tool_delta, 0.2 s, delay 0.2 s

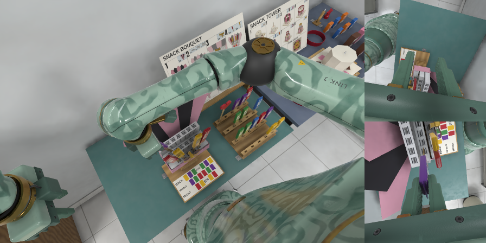R -109 533 181, 12 99 7, 56 -1 -83, 11. L -277 432 19, 0 100 0, -56 0 83, 34. Base. Camera 905, -5 90 43, 100 5 0

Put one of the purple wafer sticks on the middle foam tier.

R483499501500500500498 L500500500 B500500500
